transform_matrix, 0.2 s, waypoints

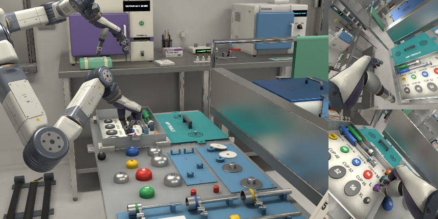R 474 -225 58, 0 1 -100, 100 0 0, 0, tips 14 39 125, 17 50 125, 6 43 74, -10 40 66, -21 39 59. L 520 31 293, 0 0 -100, -100 0 0, 96, tips 15 12 123, 21 -106 124, 4 -106 125, -13 -107 122, -28 -104 102. Base. Camera -30 -1433 526, 45 85 -29, 88 -47 -1
right matrix: -0.001 1.000 0.002 0.474 1.000 0.001 0.005 -0.225 0.005 0.002 -1.000 0.058; gripper: 0.000; thumb: 0.014 0.039 0.125; index: 0.017 0.050 0.125; middle: 0.006 0.043 0.074; ring: -0.010 0.040 0.066; little: -0.021 0.039 0.059
left matrix: 0.001 -1.000 0.000 0.520 -1.000 -0.001 -0.001 0.031 0.001 0.000 -1.000 0.293; gripper: 0.096; thumb: 0.015 0.012 0.123; index: 0.021 -0.106 0.124; middle: 0.004 -0.106 0.125; ring: -0.013 -0.107 0.122; little: -0.028 -0.104 0.102
base: 0.000 0.000 0.000

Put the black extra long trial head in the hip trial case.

right matrix: -0.003 1.000 0.003 0.458 1.000 0.003 0.001 -0.235 0.001 0.003 -1.000 0.075; thumb: 0.015 0.040 0.124; index: 0.017 0.054 0.126; little: -0.021 0.039 0.058
left matrix: 0.002 -1.000 0.000 0.520 -1.000 -0.002 -0.001 0.032 0.001 0.000 -1.000 0.293
